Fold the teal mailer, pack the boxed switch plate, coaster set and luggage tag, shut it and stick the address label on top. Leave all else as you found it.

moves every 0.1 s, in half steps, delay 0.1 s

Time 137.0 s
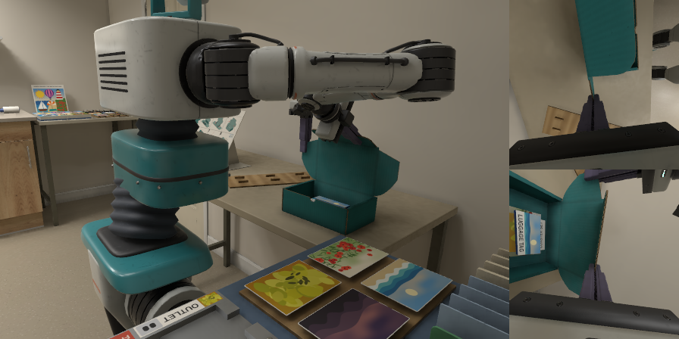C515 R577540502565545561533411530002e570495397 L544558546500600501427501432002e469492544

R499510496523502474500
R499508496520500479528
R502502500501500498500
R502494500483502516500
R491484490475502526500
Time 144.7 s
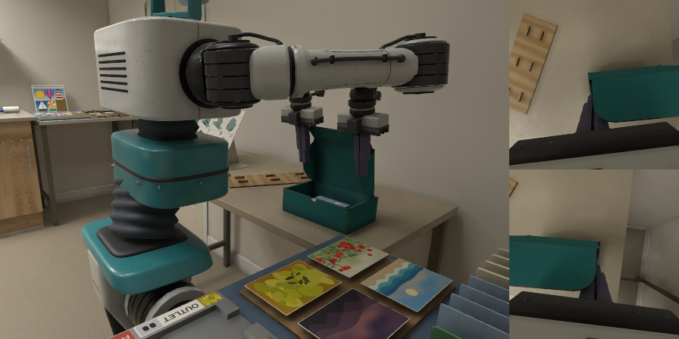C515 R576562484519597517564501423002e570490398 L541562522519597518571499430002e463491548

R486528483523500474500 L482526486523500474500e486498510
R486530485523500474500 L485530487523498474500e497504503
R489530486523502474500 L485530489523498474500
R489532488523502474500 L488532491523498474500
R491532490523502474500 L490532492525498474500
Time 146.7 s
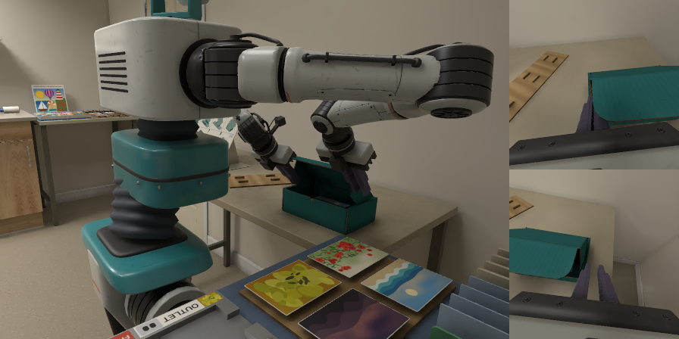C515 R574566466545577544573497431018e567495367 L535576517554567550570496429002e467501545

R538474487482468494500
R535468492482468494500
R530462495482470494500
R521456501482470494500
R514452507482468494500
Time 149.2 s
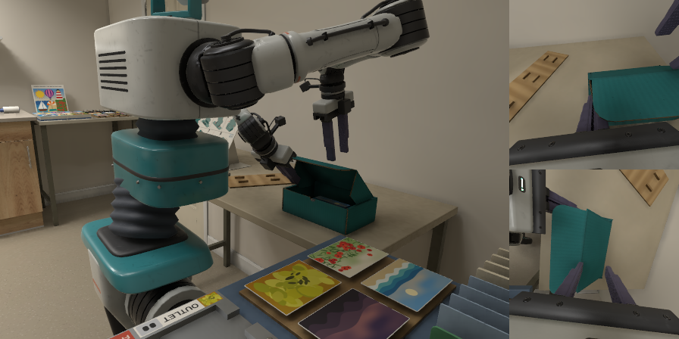C515 R562551498519597517571474566054e564474414 L535576517554567550570496429002e467501545

hold
hold
L500500500500500498516
hold
hold
hold
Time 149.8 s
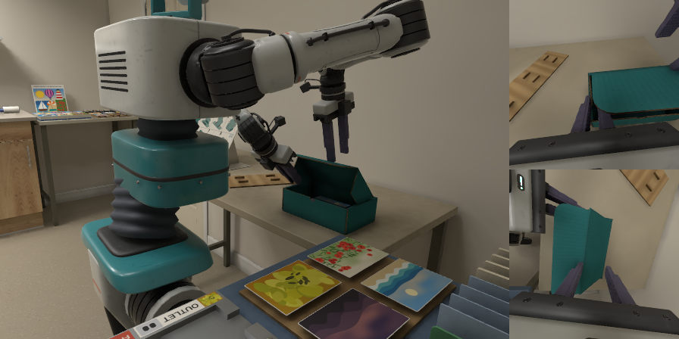C515 R562551498519596518571474565054e564474413 L535576517555567550570496429018e467501545

L487484489500500502500
L466458469501502504500
L451452483494502510500
L451470528486500518500e443460544
Re500498498 L470488565478500520500e409460558
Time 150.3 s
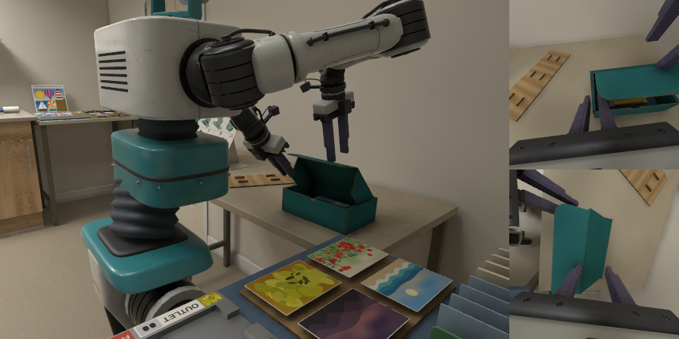C515 R562551498519596518571474565054e564474413 L526568516550573546570498428018e461495550

L499492576475504514500e400466554
L529492578471506509500
L549494577471508507500
L560498572471508507540
L567502566471508507540
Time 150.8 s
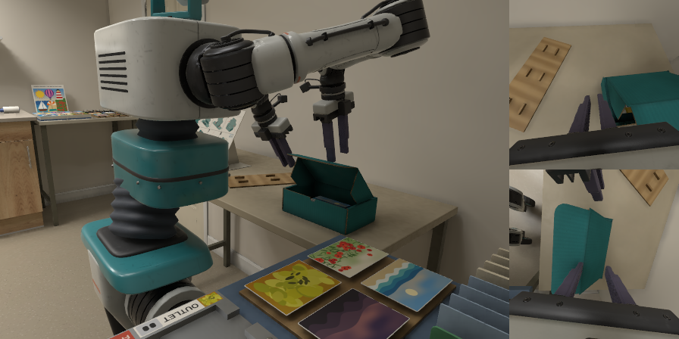C515 R562551498519597517571474565054e564474413 L534567537544587522567485427018e442491559

L574510552471508507540
L583516530471508507540
L585522504471508507540
L583526478471508507533e581532458
L579530459473508506500
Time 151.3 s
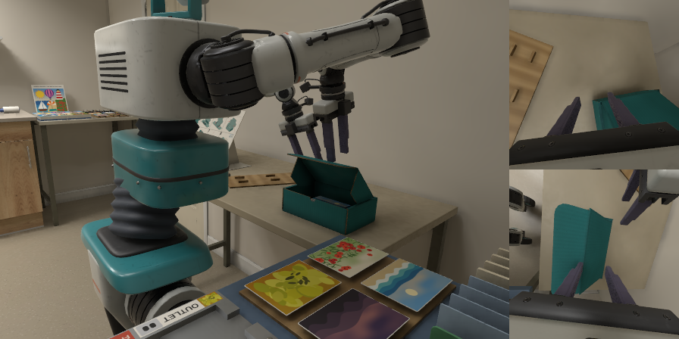C515 R562551498519597517571474565054e564473413 L556571543538592493563469429080e456498553

L572534448475508506500
L560536449475506508500
L541534457481506505500
L529530466486504503500
L525528474486502503500
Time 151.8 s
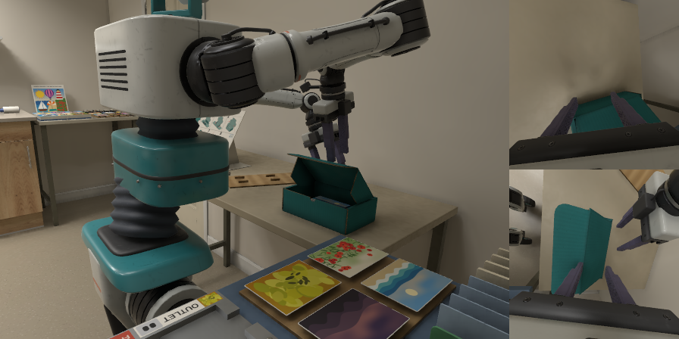C515 R562551498519597517571474565054e564473413 L570579532532590472561458433080e476507535

L523530466488502503500
L519538459
L512536462
L502524473
R492504492 L494512485
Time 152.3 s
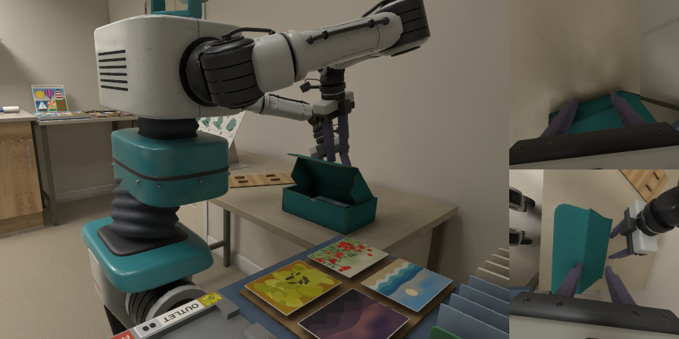C515 R562551498519597518571474565054e564473413 L574587522531589467561455435080e482512525

R471506474 L496504493500500500500
R458512463
R461520464
R471528474
R484530485
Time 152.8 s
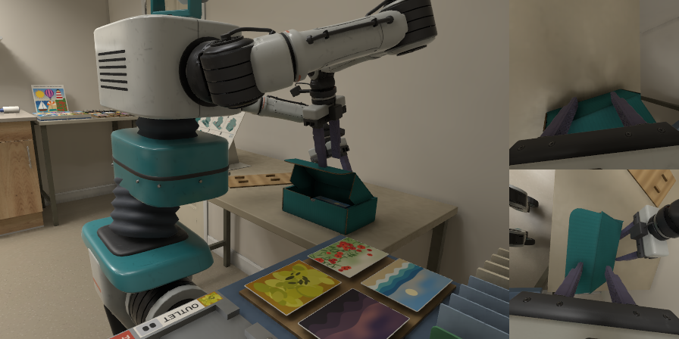C515 R554555490520596518571473565054e565474409 L574588521531589467561455435080e481513526

R494532493
R500532500
R505532505
R511530510
R515528513e498510511
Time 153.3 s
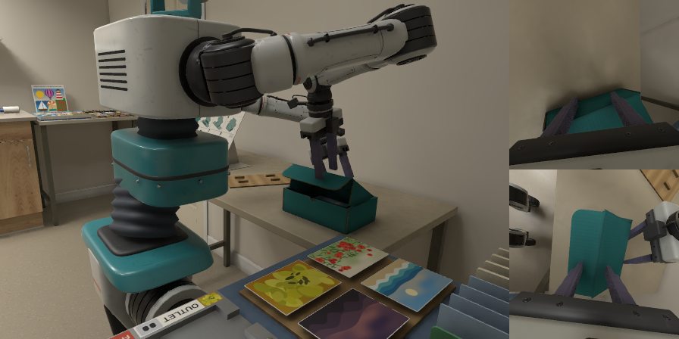C515 R553563490519597517571474566055e566478411 L574588521531589467561455435080e481513526

R518528516
R521528518
R521528520
R518530516501500498500
R510530508
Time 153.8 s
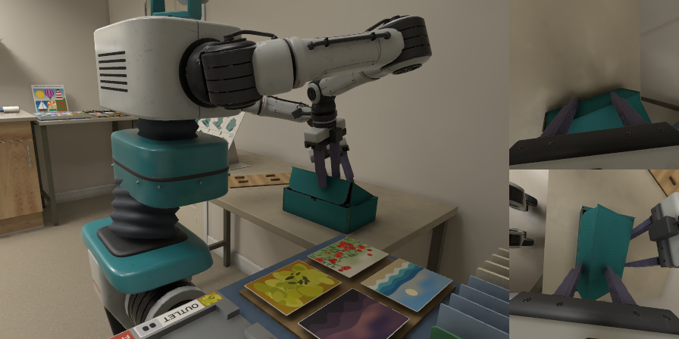C515 R557571493518597516571475566055e566482414 L574588521531589467561455435080e481513527

R505528503
R500526498
R497522495501500498529
R492520492
R487514487
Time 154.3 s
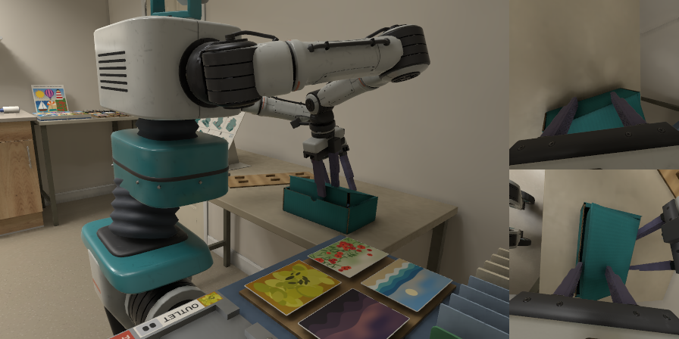C515 R556576493520596518571473566056e566485414 L574588521531589467561455435080e481513527

R484510483
R489514488
R492524494e500508502
R495532495e499512506
R497526497e498510509
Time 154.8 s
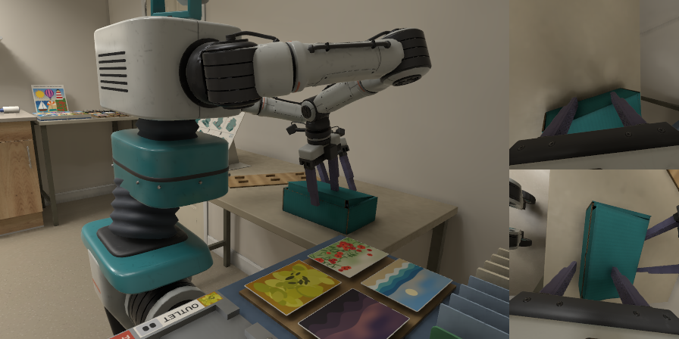C515 R553581490520596518571473566084e566487414 L574588521531589467561455435080e481513527

R498518499
R498516499
R498504499
R498476499
R500462500
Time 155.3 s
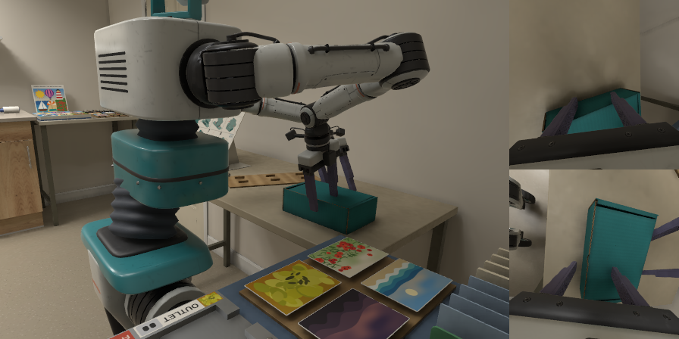C515 R553582489520597517571474566084e566487414 L574588521531589467561455435080e481513527

R500466502
R502484500
hold
R500498502
hold
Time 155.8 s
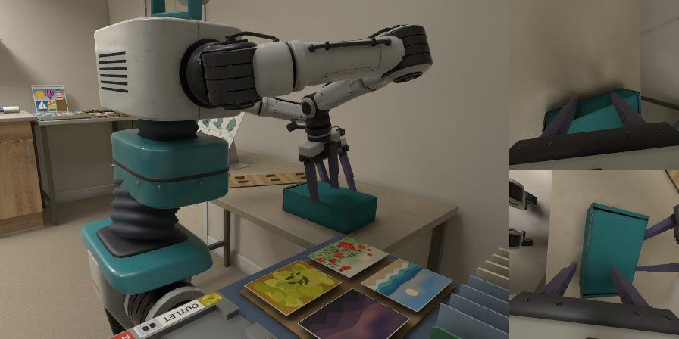C515 R553577489519597517571474566084e566485413 L574588521531589467561455435080e481513527

hold
R500486500 L502484508
R502472500 L502466516
R505462497 L497450523
R508462492500502500460 L488446527502502500500e484464535
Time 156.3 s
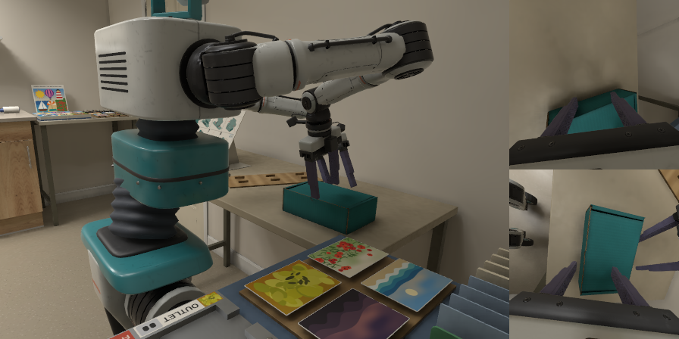C515 R553572489519597517571474566084e566482412 L574581524531589467561455435080e481510528

R518464490501514504460 L478444528514508497500e466460557
R525470484502528508460 L467448526526514496460e456458564
R532478480502536510500 L459456528530518495460e450458559
R536484479500536510469 L452466530530520495460e449458553
R538492479500536510500 L448476531530520495500
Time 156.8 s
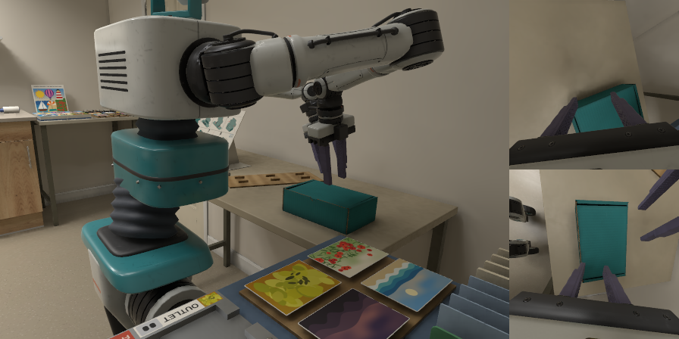C515 R561565485517598514586479546044e567479405 L565568532531593483550469419059e469498544

R540496476502536510500 L444484532532520497469
R540498476502536510500 L444490532532520497500
R540498476500536510500 L444494532530518495500
R538498477500534510500 L440498533530518495500
R538498477502534510500e501500477 L442498532530520497500e446474525
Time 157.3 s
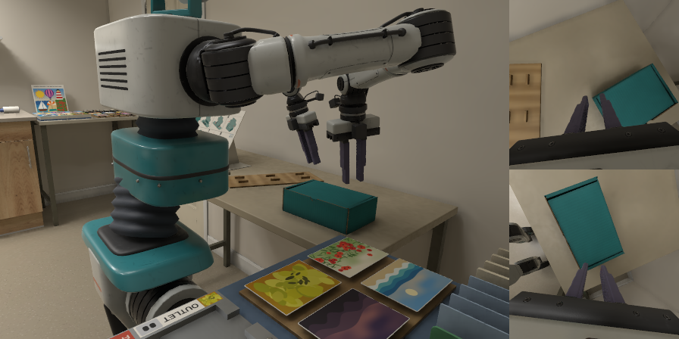C515 R571564479511599511598488514030e569481398 L549566541535593506533493406028e453491555

R540498476502536510500 L442498532532520497500
R540498476500536508500 L442498532532518497500
R538498477500534508500 L442498534530518495500
R538498477502534510500 L442500534530518495500
R540498476502536510500 L442500534532518497500
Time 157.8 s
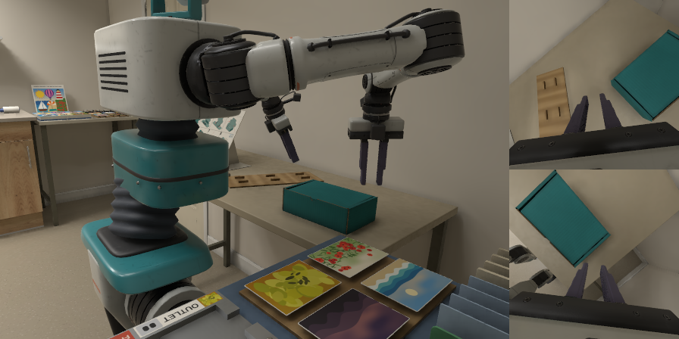C515 R581563473506599509599496484030e569482394 L535565549542588524518518403028e440488559

R540498476502536510500 L442498534532518497500e439498512
R540500476500536510500 L442500534532518497500e435498511
R538500477500534510500 L442500534532518495500e432504508
R538498477502534510500 L442500534532518495500
R540496476502536508500 L442498534532518495500
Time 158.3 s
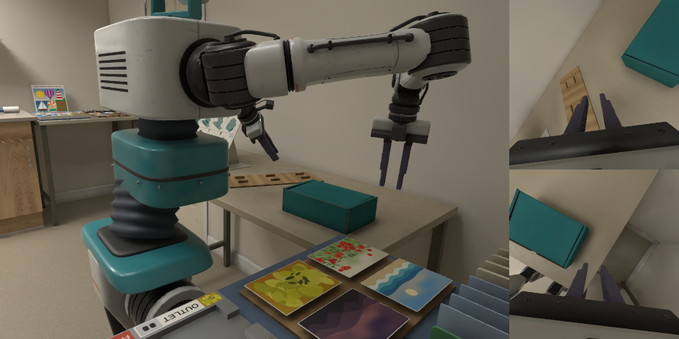C515 R593563466499599511586507449030e570484388 L517565559553574542502548413028e418489563

R540498476500536508500 L442498534532518497500
R538498479500534510500 L442500534532518497500
R538498479502534510500e499498494 L444500534532520495500
R538498477502536510500 L444498534532520495500
R532498480502536508500 L442498534532518495500
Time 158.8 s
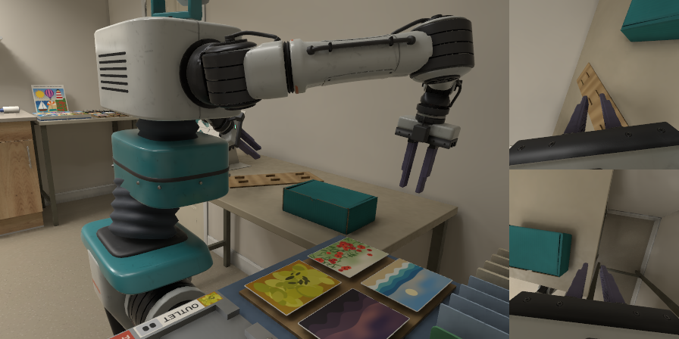C515 R603562459493599513563515424030e570485387 L501564568564557551490572432028e394495559

R525500486502532508500 L443498536532518495500
R513500493501520506500 L443498536532518495500
R503500497 L443498536531518493500
L442498534531518493500
L442498534534518494500e443492460
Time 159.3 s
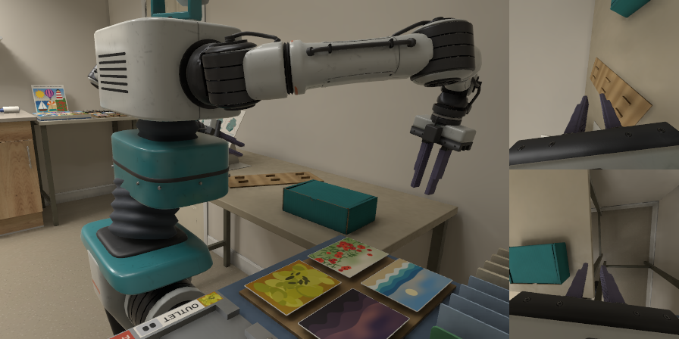C515 R606562457491598515550518415030e570486386 L485564578576538553485589458028e371499547

L442496534534520494500e457488467
L442498534532520495500e469486474
L442498534532518497500e480490484
L446496533532518495500
L447496529519512495500
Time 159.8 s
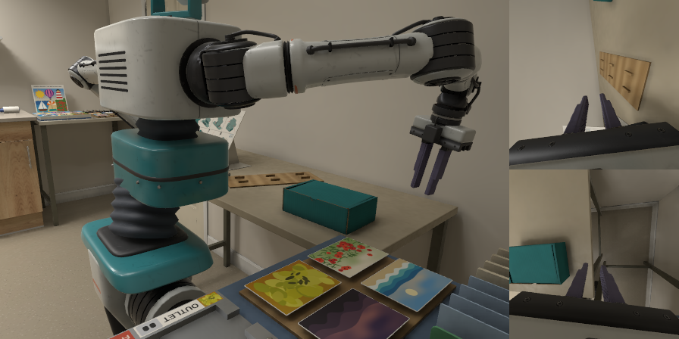C515 R606562457491598515550518415030e570486386 L469564588586519548484598489028e363495540

L451498526506506499500
L460498524
L471500517
L484498510
L491498506
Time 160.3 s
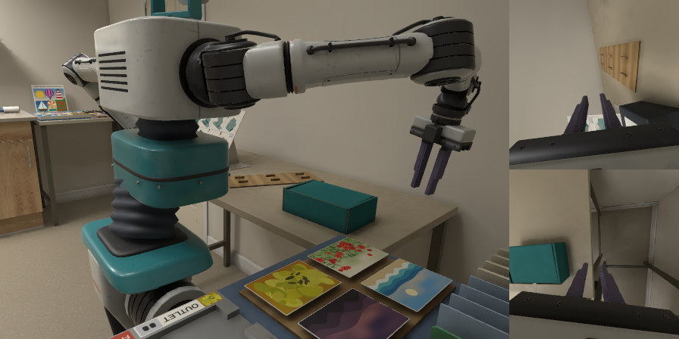C515 R606562457491598515550518415030e570486386 L459564593587517546485598492028e360493537

hold
hold
hold
B498500505
B494500519
R498498500 B487500537
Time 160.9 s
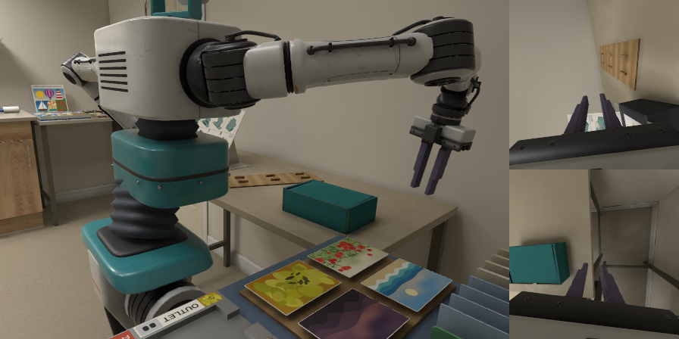C515 R606562459491598515551518416030e570486388 L457563593586517547485598492028e357493534

R497498503 L496500499 B482499551
L494498499 B480499557
B482499554
B485499543
L502502501 B491500525
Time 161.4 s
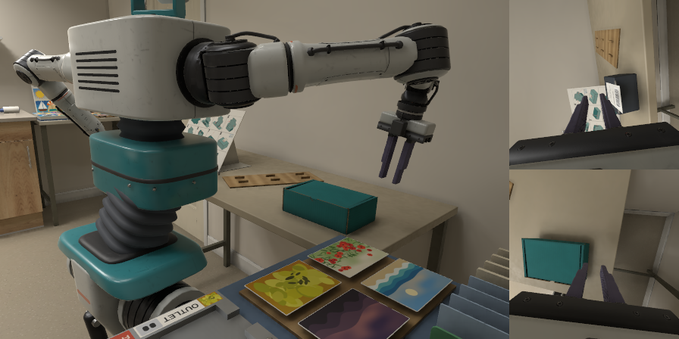C515 R590562482489598513566517427030e569486406 L418563586576517563487599489028e332493509

L504500501
R503500497
L504500501
hold
hold
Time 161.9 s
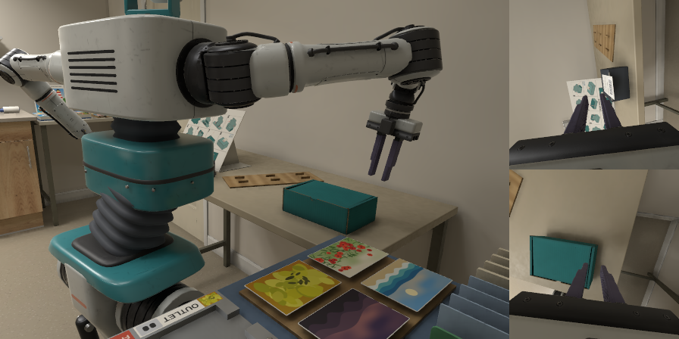C515 R588562485488598513568518429030e568486407 L414563584574517565487599489028e330493507

hold
R500502502
hold
R500500500
hold
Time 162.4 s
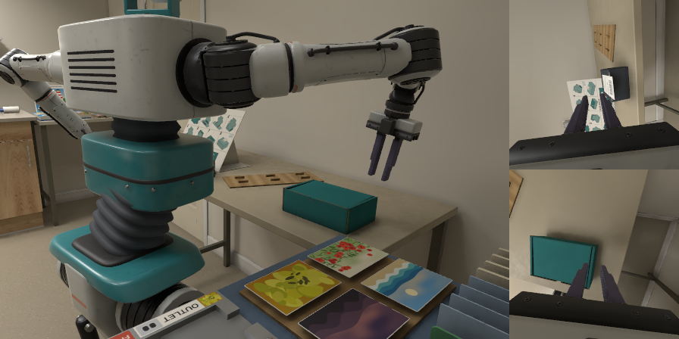C515 R588562485488598513568518429030e568486407 L414563584574517565487599489028e330493507

R500500500 L502510501500500500497
L507534504
L510552508
L511558510
L515552513
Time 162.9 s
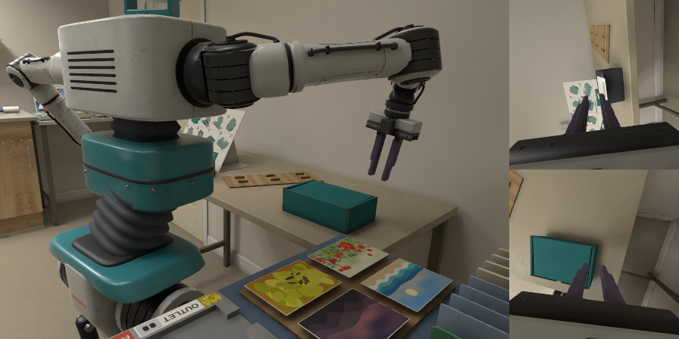C515 R588562485488598513568518429030e568486407 L416573586575517564487599489025e336497516

L523544519
L532534530
L539522534e534524531
L536512532e523520519
L526508523
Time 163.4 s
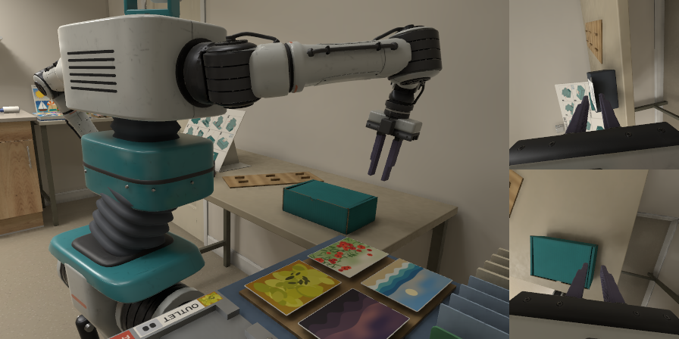C515 R588562485488598513568518429030e568486407 L424581593574517565487599489025e345504526

L515504513
L508500506
L502498501
hold
L500500500500500500474
L500500500
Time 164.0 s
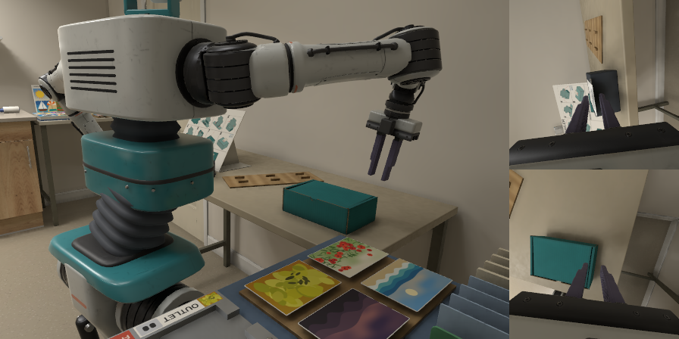C515 R588562485488598513568518429030e568486407 L426581595574517565487599489025e347505527

hold
hold
hold
hold
hold
hold
